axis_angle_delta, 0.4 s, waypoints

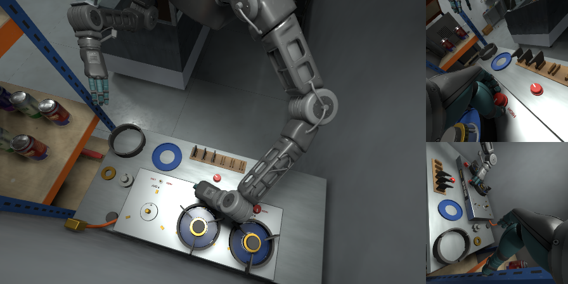R 437 -45 294, 41 2 -91, 30 94 15, 96, tips 15 -12 123, 21 106 124, 4 106 125, -13 107 122. L 386 455 100, 1 0 -100, -21 98 -1, 36, tips 15 -21 124, 23 -72 125, 6 -72 125, -10 -41 66. Base. Camera 500 552 917, -31 -27 -91, -72 70 4

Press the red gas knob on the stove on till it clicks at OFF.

right position: 0.0 0.0 0.0
left position: 0.0 0.1 -0.2; rotation: 0.50 -0.82 -0.28 0.1; gripper: 2.9; thumb: 0.0 -0.4 0.0; index: 0.0 0.4 0.0; middle: 0.0 0.5 0.0; ring: 0.0 0.0 0.0
base: 0.0 0.0 0.0
